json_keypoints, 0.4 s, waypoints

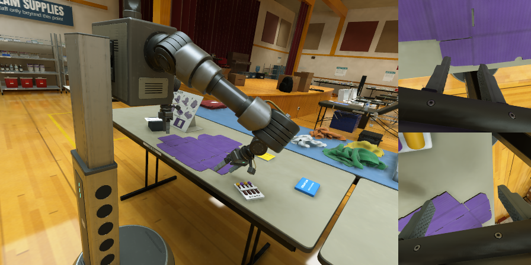R 356 -307 853, -22 58 -78, -95 7 32, 100. L 330 144 902, 0 -10 -100, -27 -96 9, 44. Base. Camera -331 -813 1319, 66 67 -33, 74 -67 11
{"right": {"points": [382.4, -376.5, 946.9, 412.5, -310.6, 834.0, 299.0, -302.7, 872.1]}, "left": {"points": [330.1, 155.0, 1021.7, 322.0, 113.1, 905.2, 339.0, 174.0, 899.4]}, "base": [0.0, 0.0, 0.000]}

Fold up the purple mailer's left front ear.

{"right": {"points": [420.3, -257.4, 965.9, 439.6, -177.5, 859.9, 329.9, -224.4, 872.5]}, "left": {"points": [307.2, 181.5, 977.7, 308.8, 141.1, 860.3, 306.1, 204.4, 855.7]}}
